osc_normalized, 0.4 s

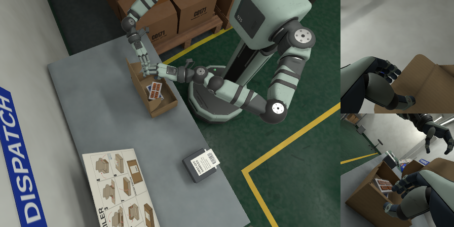R 574 -138 98, 2 47 -88, 7 88 47, 29, tips 13 22 104, 18 61 105, 4 67 105, -10 64 102. L 615 19 267, 63 -40 -67, -55 38 -74, 48, tips 13 -9 105, 18 -70 106, 3 -70 105, -10 -71 102. Base. Camera 754 396 977, -17 -26 -95, -88 48 3

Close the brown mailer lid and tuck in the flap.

[0.011, -0.003, -0.151, -0.002, -0.009, 0.026, 0.14, -0.006, -0.041, 0.007, 0.000, 0.021, 0.001, 0.000, -0.014, 0.000, 0.000, 0.000, 0.000, 0.339, -0.074, 0.383, -0.352, -0.514, 0.068, 0.15, 0.002, -0.034, 0.000, 0.000, 0.034, 0.000, 0.000, 0.027, 0.000, 0.000, 0.033, 0.000, 0.000, 0.000, 0.000]
